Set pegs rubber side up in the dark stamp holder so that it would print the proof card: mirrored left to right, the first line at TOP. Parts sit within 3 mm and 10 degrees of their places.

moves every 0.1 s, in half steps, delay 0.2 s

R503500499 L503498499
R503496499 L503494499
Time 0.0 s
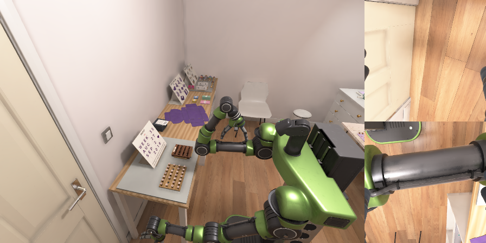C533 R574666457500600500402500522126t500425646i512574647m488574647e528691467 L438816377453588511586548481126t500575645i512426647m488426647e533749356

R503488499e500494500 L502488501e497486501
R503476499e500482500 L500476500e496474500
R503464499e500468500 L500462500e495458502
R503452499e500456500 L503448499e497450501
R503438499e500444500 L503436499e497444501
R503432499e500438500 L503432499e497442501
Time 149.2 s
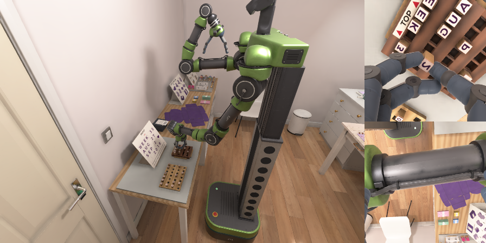C533 R552557547500600500402500522126t500425646i512574647m488574647e506582556 L487734511488599502596511526000t500513645i512489645m488510629e544657454

hold
L501506498502500496500
L499514497502502492500
L499520497
L501522498
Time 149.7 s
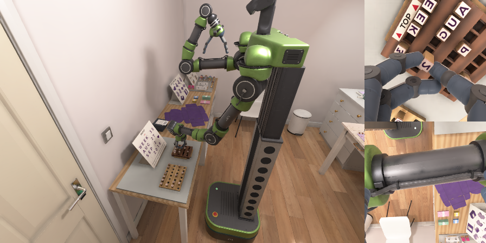C533 R552557547500600500402500522126t500425646i512574647m488574647e506582556 L487735511491600503596509526000t500513645i512489645m488510629e543657454

L501518498
L503516499
L503514499
L503514499
L501514498
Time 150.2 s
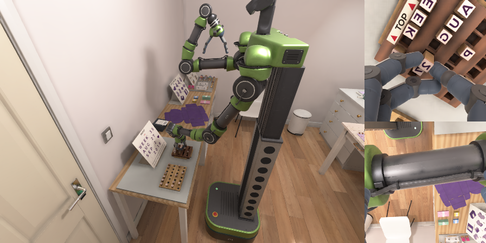C533 R552557547500600500402500522126t500425646i512574647m488574647e506582556 L487739511492600503596507525000t500513645i512489645m488510629e541656455

L501514498
L501510498
hold
hold
hold
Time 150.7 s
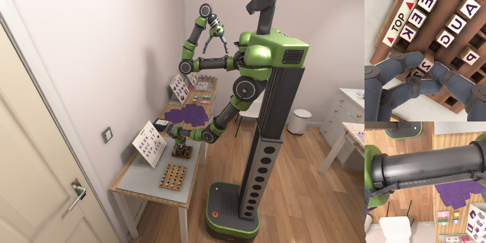C533 R552557547500600500402500522126t500425646i512574647m488574647e506582556 L487741511492600503596507525000t500512645i512489645m488510629e540655456

Lt500502500i500496500
Lt500504500i500497499
Lt500505500i500497499
Lt500501500i500497500
Lt500499500i500499501
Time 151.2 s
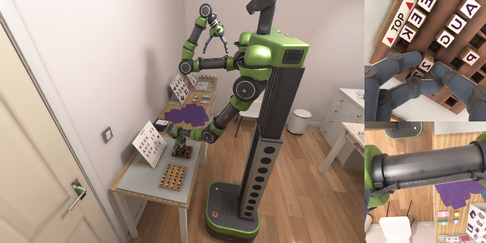C533 R552557547500600500402500522126t500425646i512574647m488574647e506582556 L487741511492600503596507525000t500516645i512487645m488511628e540655456

hold
Li500501501
hold
Li500500501
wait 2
L501492498
L501482498
L501472498
L502468496
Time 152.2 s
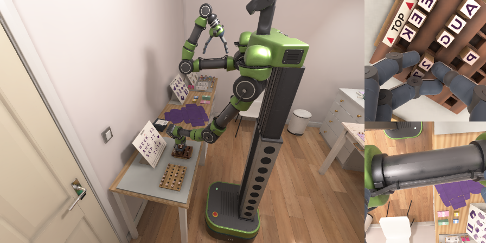C533 R552557547500600500402500522126t500425646i512574647m488574647e506582556 L487740511492600503596507525000t500516645i512485647m488512628e540656456

L494470481
L485476460
L470482425498502499500
L455486397
L445492373498504499500
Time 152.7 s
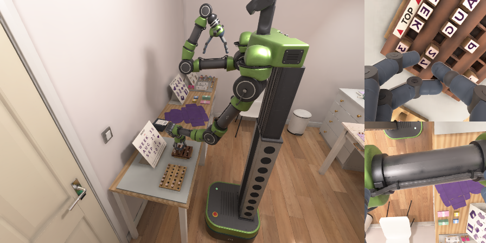C533 R552557547500600500402500522126t500425646i512574647m488574647e506582556 L485735506492600503597507525000t500516645i512485647m488512628e542657453

L441496363
L440496362
L441498360499504502500
L440502362500504504500
L441508363
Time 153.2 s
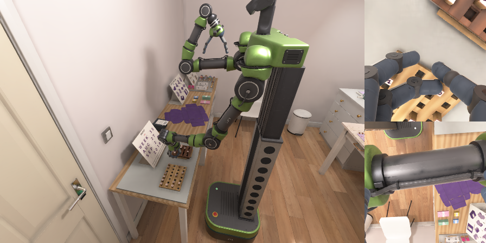C533 R552557547500600500402500522126t500425646i512574647m488574647e506582556 L473734481492600503597507523000t500516645i512485647m488512628e539658444

L440516362498504499500
L442520365495504493500
L450520385
L462516414
L480510449
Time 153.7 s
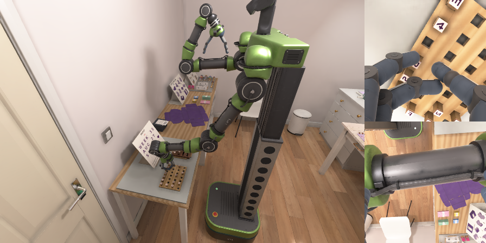C533 R552557547500600500402500522126t500425646i512574647m488574647e506582556 L462737454494600503598505520000t500516645i512485647m488512628e530654437

hold
hold
hold
hold
hold
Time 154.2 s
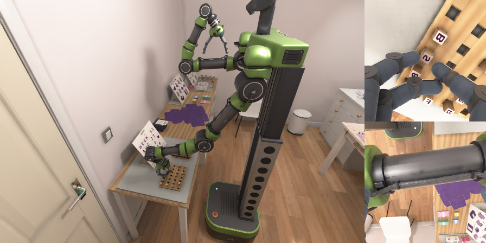C533 R552557547500600500402500522126t500425646i512574647m488574647e506582556 L459739448495600502598505520000t500516645i512485647m488512628e526653435

hold
hold
L501510498
L503520499
L503526499
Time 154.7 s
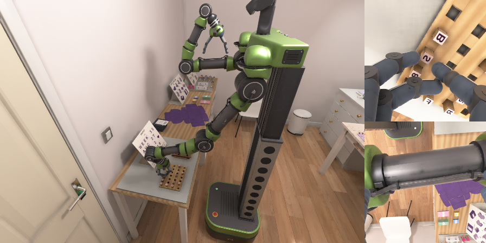C533 R552557547500600500402500522126t500425646i512574647m488574647e506582556 L459739448495600502598505520000t500516645i512485647m488512628e526652435

L502522501
L502514501
hold
hold
hold
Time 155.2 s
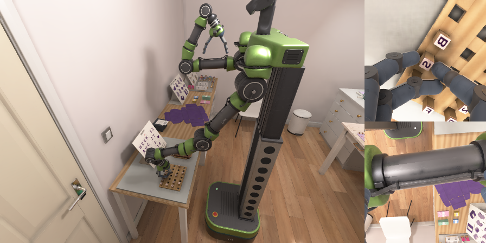C533 R552557547500600500402500522126t500425646i512574647m488574647e506582556 L459743448495600501598505520000t500516645i512485647m488512628e524651436

L503498499
hold
Lt500495500i500504500
Lt500492498i500507497
Lt500492498i500507498
Lt500491497i500507497
Lt500490496i500507497
hold
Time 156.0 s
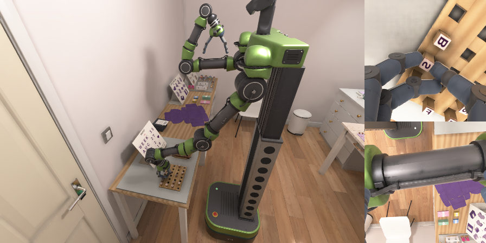C533 R552557547500600500402500522126t500425646i512574647m488574647e506582556 L459744448495600501598505520000t500513645i512489646m488511629e524651436

hold
hold
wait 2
L503492499
L503484499
L504472500500500504500
